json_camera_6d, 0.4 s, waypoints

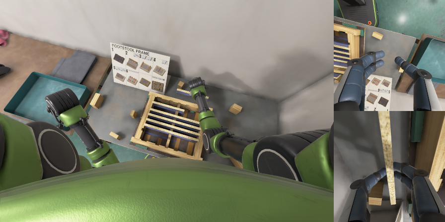R 186 -128 1041, 0 36 93, -30 89 -34, 10, tips 0 -13 144, 12 14 147, -12 14 146. L -419 39 697, 0 36 93, -99 -14 6, 22, tips 0 21 146, 12 -18 146, -12 -19 147. Base. Head 0 69. Camera 1778, 0 -36 -93
{"right": {"position": [0.186, -0.128, 1.041], "rotation": [0.953, 0.282, -0.109, -0.302, 0.889, -0.344], "gripper": 0.010, "thumb": [0.000, -0.013, 0.144], "index": [0.012, 0.014, 0.147], "middle": [-0.012, 0.014, 0.146]}, "left": {"position": [-0.419, 0.039, 0.697], "rotation": [-0.151, 0.921, -0.359, -0.989, -0.140, 0.055], "gripper": 0.022, "thumb": [0.000, 0.021, 0.146], "index": [0.012, -0.018, 0.146], "middle": [-0.012, -0.019, 0.147]}, "base": [0.000, 0.000, 0.000], "head": [-0.002, 1.201]}

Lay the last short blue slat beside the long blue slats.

{"right": {"position": [0.157, -0.127, 0.940], "rotation": [0.953, 0.279, -0.117, -0.302, 0.873, -0.382], "gripper": 0.000, "thumb": [0.000, 0.009, 0.133], "index": [0.012, -0.006, 0.138], "middle": [-0.012, -0.006, 0.138]}, "left": {"position": [-0.419, 0.039, 0.697], "rotation": [-0.151, 0.921, -0.358, -0.989, -0.140, 0.055], "gripper": 0.022, "thumb": [0.000, 0.021, 0.146], "index": [0.012, -0.018, 0.146], "middle": [-0.012, -0.019, 0.147]}, "base": [0.000, 0.000, 0.000], "head": [-0.001, 1.200]}
